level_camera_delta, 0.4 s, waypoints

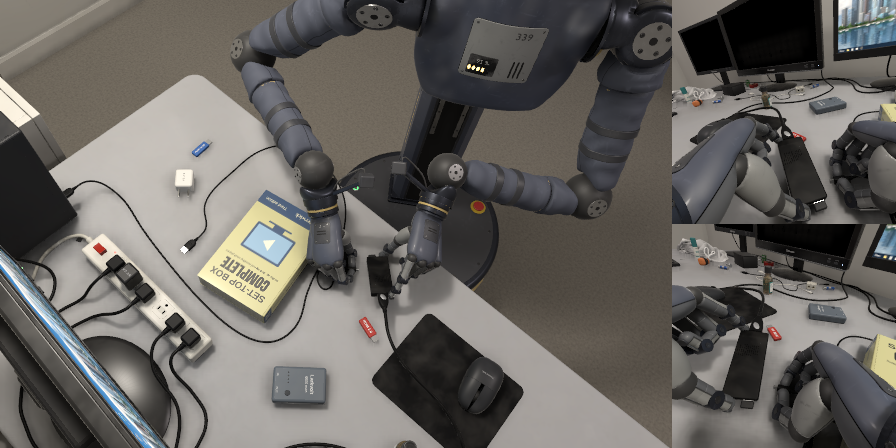R 105 1031 450, 48 86 -18, -22 -8 -97, 0, tips 18 36 106, 19 54 108, 7 44 68, -10 41 60, -22 40 54. L 172 993 433, -49 81 -32, -8 32 94, 62, tips 15 6 124, 14 -96 125, 7 -45 63, -10 -43 56, -22 -42 51. Base. Camera 1028, 6 88 48, 100 -7 0

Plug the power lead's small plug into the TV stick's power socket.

R500503500501500500500t500504498i501495497m500500500r500500500l500500500 L500500500500500500485t501467501i502530499m500500500r500500500l500500500 B500500500
